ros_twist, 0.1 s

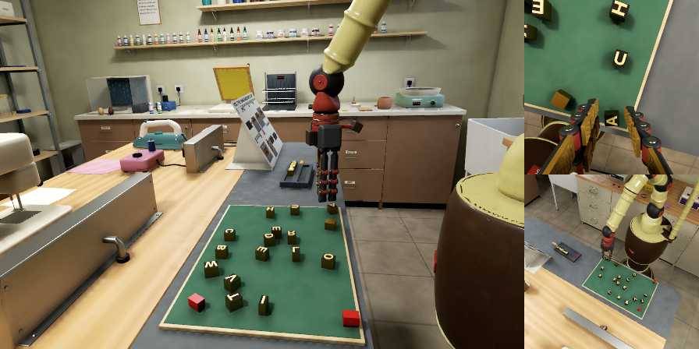R 476 -30 75, 0 0 -100, 59 -81 0, 36. Base. Camera 246 771 400, 43 -84 -32, -89 -45 -4

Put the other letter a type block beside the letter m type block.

twist: {linear: {x: -0.014, y: -0.008, z: -0.009}, angular: {x: 0.00, y: 0.00, z: 0.00}}
gripper: {position: 0.036}
cmd_vel: {linear: {x: 0.000, y: 0.000}, angular: {z: 0.00}}
